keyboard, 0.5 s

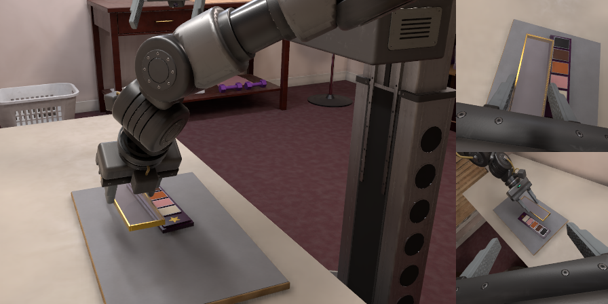R -120 122 986, -11 63 -77, -98 5 19, 110. L -153 355 726, -28 79 55, 91 2 42, 53. Camera 427, 0 37 93, 100 -1 0

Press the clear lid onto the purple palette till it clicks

L> d30 f23 w57 k1 q2 j2 x13
